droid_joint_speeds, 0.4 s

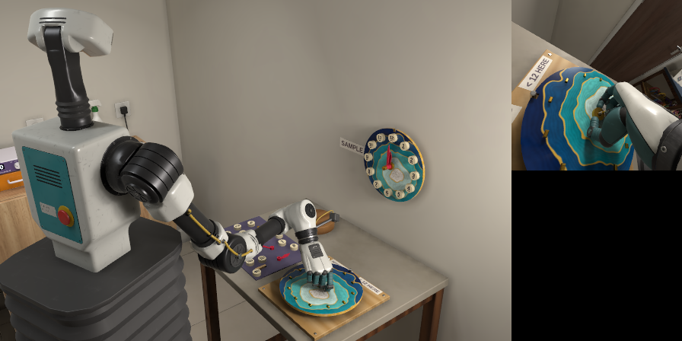R joints 27 4 58 -27 -106 122, 438 -369 834, 0 0 -100, -61 -79 0, 9, tips 19 30 106, 18 62 107, 7 45 63, -10 43 56, -22 42 51. Torso joints 439. Base. Camera -628 -844 1729, 77 49 -41, 53 -85 -4

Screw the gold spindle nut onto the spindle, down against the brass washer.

[0.00, -0.01, 0.01, -0.01, 0.00, 0.00, 0.92, 0.001, -0.025, 0.009, -0.003, 0.028, 0.013, 0.000, 0.000, 0.000, 0.000, 0.000, 0.000, 0.000, 0.000, 0.000, 0.000, 0.000, 0.000, 0.000]
